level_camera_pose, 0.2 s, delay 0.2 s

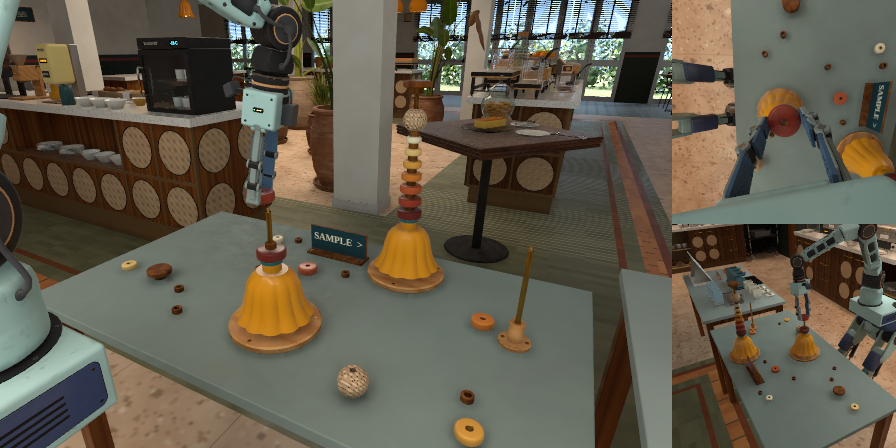R -144 239 773, -16 99 4, 20 0 98, 53. Base. Camera 524, 0 38 93, 100 0 0
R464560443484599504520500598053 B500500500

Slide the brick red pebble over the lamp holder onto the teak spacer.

R469557434483599503520500598044
